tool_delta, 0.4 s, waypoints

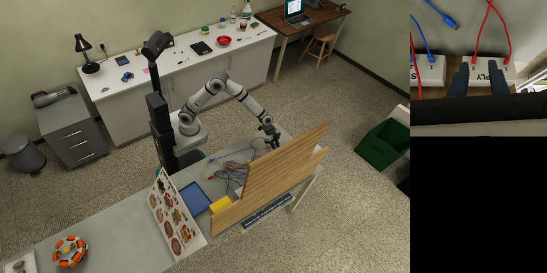R 457 1327 950, 41 82 -41, 71 0 71, 28. Base. Camera 1481, 0 78 62, 100 1 0

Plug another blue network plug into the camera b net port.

R527430585461484454500 B500500500
